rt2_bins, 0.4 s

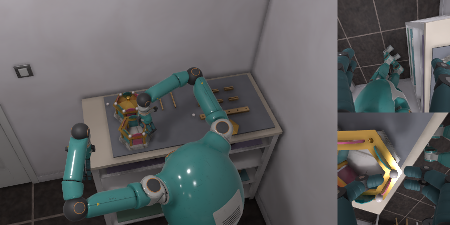R 413 -43 143, -1 0 -100, -100 1 1, 30, tips 0 -24 129, 12 23 130, -12 23 131. L 354 340 287, 0 1 -100, 73 -69 -1, 126, tips 0 75 145, 12 -74 147, -12 -74 147. Base. Camera -521 710 1682, 46 -46 -76, -69 -72 1

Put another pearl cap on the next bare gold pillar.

0 118 65 126 126 128 152 193 128 128 128 128 128 128 128 128 128 128 128 128 128 128 128 0 128 128 128 128 128 128 128 128 128 128 128 128
